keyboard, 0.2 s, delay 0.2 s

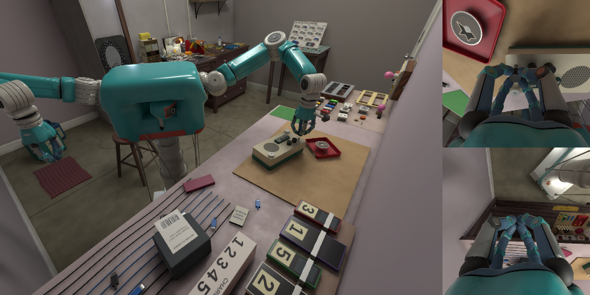R -562 421 521, 1 100 0, 99 -1 16, 5, tips 0 -9 124, 9 0 124, 0 9 123, -9 0 123. L 331 490 745, 0 100 0, -18 0 -98, 14, tips 0 12 122, 15 0 122, 0 -15 123, -12 0 122. Base. Camera 598, -1 60 80, 100 2 0

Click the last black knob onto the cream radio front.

R> x1 L> x13 index 1 0 0 middle 0 -1 0
